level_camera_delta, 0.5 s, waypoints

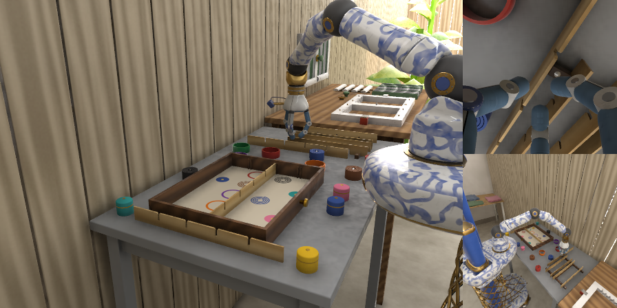R 226 394 1378, 0 100 -1, 49 1 87, 25, tips 0 -20 147, 17 10 147, -18 11 146. Base. Camera 458, -1 32 95, 100 2 0

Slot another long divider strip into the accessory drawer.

R501523500502500500495t500501500i499499500m501499500 B500500500
